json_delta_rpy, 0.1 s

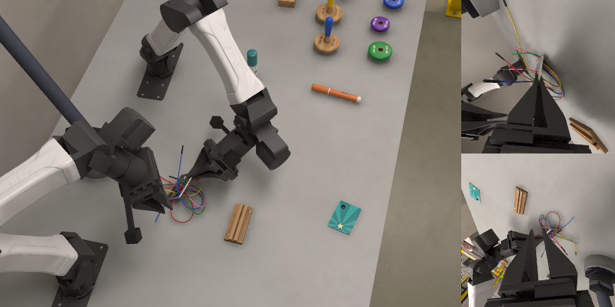R 229 -173 158, 35 27 -89, -80 -41 -44, 15. L 227 -13 32, -62 -65 -44, 68 -15 -72, 2. Camera 544 -771 1278, -16 55 -82, 97 23 -4

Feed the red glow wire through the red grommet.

{"left": {"grip": 0.00}}
